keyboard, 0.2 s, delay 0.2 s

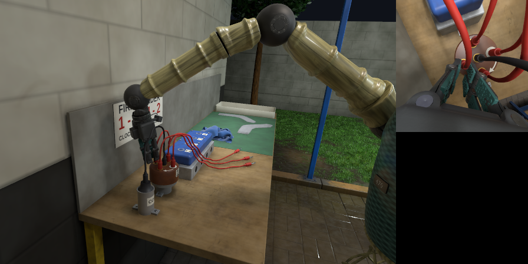R -157 375 842, 17 98 14, 58 2 -81, 16. Camera 520, 2 31 95, 100 -5 0

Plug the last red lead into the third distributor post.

> r2 x16
